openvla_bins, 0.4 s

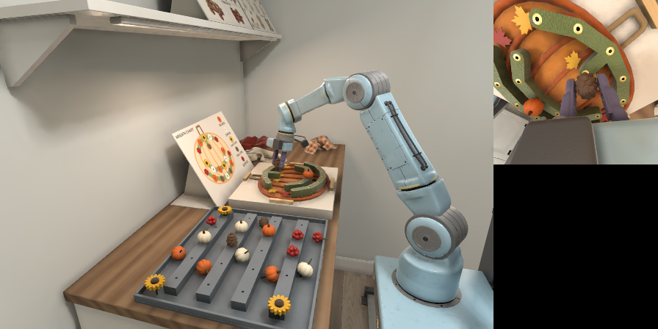R 129 -2 1167, -13 97 22, -59 -25 76, 29. Base. Camera 1363, -4 -94 -34

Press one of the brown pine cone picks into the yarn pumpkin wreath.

128 135 131 128 128 128 0 128 128 128
